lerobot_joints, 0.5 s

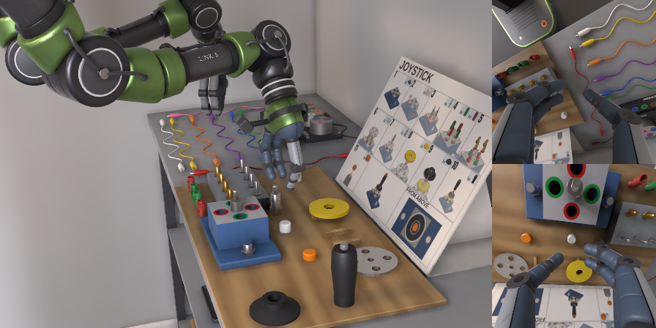R joints -27 25 66 -35 -98 -79, 575 -31 121, -2 8 -100, -22 97 8, 30, tips 0 -24 146, 12 23 147, -12 23 147. L joints 6 6 100 -29 -83 -128, 522 311 163, -3 -6 -100, 50 86 -7, 29, tips 0 24 146, 12 -23 146, -12 -23 146. Torso joints 802. Base. Camera 272 -1111 601, 20 91 -37, 97 -23 -6
{"right_j1.pos": -26.5, "right_j2.pos": 25.3, "right_j3.pos": 65.7, "right_j4.pos": -34.7, "right_j5.pos": -98.4, "right_j6.pos": -79.3, "right_grip.pos": 24, "right_thumb_x.pos": 0.0, "right_thumb_y.pos": -23.9, "right_thumb_z.pos": 145.7, "right_index_x.pos": 11.5, "right_index_y.pos": 22.9, "right_index_z.pos": 146.7, "right_middle_x.pos": -11.5, "right_middle_y.pos": 22.9, "right_middle_z.pos": 146.7, "left_j1.pos": 5.7, "left_j2.pos": 5.6, "left_j3.pos": 100.2, "left_j4.pos": -28.8, "left_j5.pos": -83.4, "left_j6.pos": -128.0, "left_grip.pos": 23, "left_thumb_x.pos": 0.0, "left_thumb_y.pos": 23.6, "left_thumb_z.pos": 145.5, "left_index_x.pos": 11.5, "left_index_y.pos": -22.6, "left_index_z.pos": 146.2, "left_middle_x.pos": -11.5, "left_middle_y.pos": -22.6, "left_middle_z.pos": 146.2, "t1.pos": 802.4, "forward.pos": 0.0, "left.pos": 0.0, "turn_left.pos": 0.0}

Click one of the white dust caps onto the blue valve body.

{"right_j1.pos": -26.5, "right_j2.pos": 25.2, "right_j3.pos": 66.9, "right_j4.pos": -34.8, "right_j5.pos": -99.3, "right_j6.pos": -79.9, "right_grip.pos": 24, "right_thumb_x.pos": 0.0, "right_thumb_y.pos": -23.9, "right_thumb_z.pos": 145.9, "right_index_x.pos": 11.5, "right_index_y.pos": 23.3, "right_index_z.pos": 147.0, "right_middle_x.pos": -11.5, "right_middle_y.pos": 23.3, "right_middle_z.pos": 147.0, "left_j1.pos": 5.8, "left_j2.pos": 5.7, "left_j3.pos": 101.1, "left_j4.pos": -28.7, "left_j5.pos": -84.3, "left_j6.pos": -128.5, "left_grip.pos": 23, "left_thumb_x.pos": 0.0, "left_thumb_y.pos": 24.3, "left_thumb_z.pos": 145.1, "left_index_x.pos": 11.5, "left_index_y.pos": -23.0, "left_index_z.pos": 146.2, "left_middle_x.pos": -11.5, "left_middle_y.pos": -23.0, "left_middle_z.pos": 146.2, "t1.pos": 776.2, "forward.pos": -0.2, "left.pos": 0.1, "turn_left.pos": 0.0}
